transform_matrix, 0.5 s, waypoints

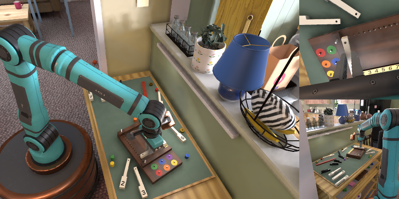R 687 -9 90, 0 0 -100, -79 61 0, 11. Camera 805 -502 863, -19 70 -68, 95 31 5
matrix: -0.612 -0.791 0.001 0.687 -0.791 0.612 -0.003 -0.009 0.002 -0.002 -1.000 0.090; gripper: 0.011

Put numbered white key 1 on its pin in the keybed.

matrix: -0.589 -0.808 -0.002 0.687 -0.808 0.589 -0.005 -0.013 0.005 -0.001 -1.000 0.081; gripper: 0.008
